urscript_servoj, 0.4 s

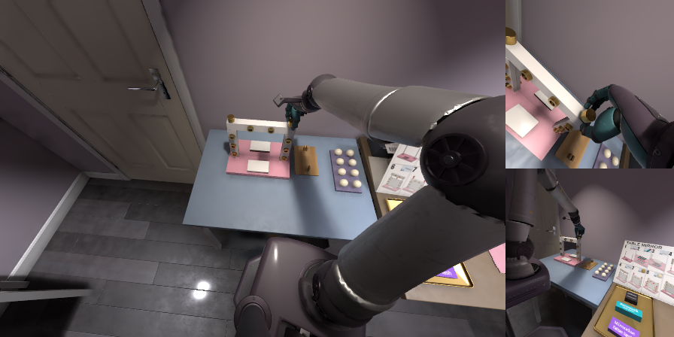R joints -12 16 13 101 -2 27 -3, 529 227 258, -1 -1 -100, 88 47 -1, 30, tips 15 24 124, 24 69 125, 6 69 126, -10 41 57, -22 41 52. Torso joints 634. Base. Camera 6 179 745, 49 19 -85, 36 -93 0
servoj([-0.2177, 0.2854, 0.2216, 1.7627, -0.0377, 0.4636, -0.0489])
rq_move(176)
set_thumb([0.015, 0.024, 0.124])
set_index([0.024, 0.069, 0.125])
set_middle([0.006, 0.069, 0.126])
set_ring([-0.010, 0.041, 0.057])
set_little([-0.022, 0.041, 0.052])
set_torso([0.634])
set_base([0.000, 0.000, 0.0000])

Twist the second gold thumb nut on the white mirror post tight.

servoj([0.2519, 0.5011, 0.6850, 1.5647, 0.2907, 0.8020, -1.1293])
rq_move(164)
set_thumb([0.015, 0.022, 0.124])
set_index([0.023, 0.071, 0.125])
set_middle([0.006, 0.072, 0.125])
set_ring([-0.010, 0.040, 0.064])
set_little([-0.021, 0.040, 0.058])
set_base([0.000, 0.000, -0.0002])
